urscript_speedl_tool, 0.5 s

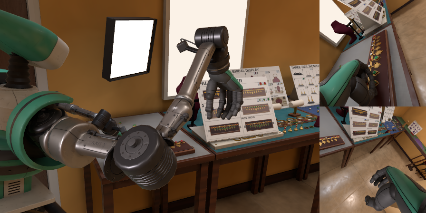R 160 262 745, -13 98 -13, 70 19 69, 36, tips 15 21 124, 21 72 125, 4 72 125, -12 73 122, -27 75 109. L -124 571 1089, 6 100 5, -66 8 -75, 0, tips 17 -40 105, 20 -52 106, 7 -43 74, -10 -40 66, -22 -39 59. Base. Camera 600, 1 31 95, 100 -2 0

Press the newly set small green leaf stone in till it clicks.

speedl(in_tool([0.000, 0.000, 0.000, 0.00, 0.00, 0.00]), a=5) # right
rq_move(159) # right
set_thumb([0.000, 0.000, 0.000]) # right
set_index([0.000, 0.000, 0.000]) # right
set_middle([0.000, 0.000, 0.000]) # right
set_ring([0.000, 0.000, 0.000]) # right
set_little([0.000, 0.000, 0.000]) # right
speedl(in_tool([0.001, -0.002, -0.024, 0.00, 0.00, 0.00]), a=5) # left
rq_move(255) # left
set_thumb([0.000, 0.000, 0.000]) # left
set_index([0.000, 0.000, 0.000]) # left
set_middle([0.000, 0.000, 0.000]) # left
set_ring([0.000, 0.000, 0.000]) # left
set_little([0.000, 0.000, 0.000]) # left
set_base([0.000, 0.000, 0.000])
